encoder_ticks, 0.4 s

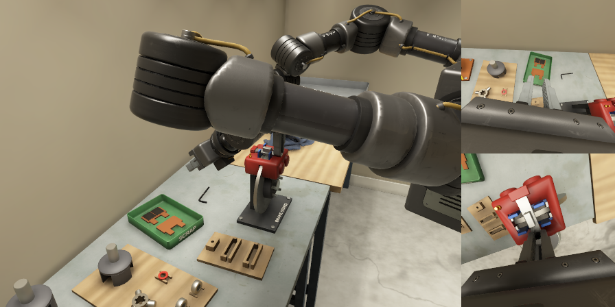R joints 106 -13 -109 69 -75 22 160, 531 64 242, 0 -1 -100, 23 -97 1, 12. L joints 119 52 -124 133 -65 -42 -8, 553 354 300, 74 10 -66, 13 -99 0, 19. Torso joints 793. Base. Camera -22 751 687, 66 -59 -46, -68 -74 -3
3253,1900,811,2839,1199,2299,3866,12,3405,2640,638,3560,1308,1568,1961,19,793,0,0,2048

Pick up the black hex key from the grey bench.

3253,1900,811,2836,1198,2299,3867,27,3405,2641,638,3559,1308,1568,1960,19,793,0,0,2048
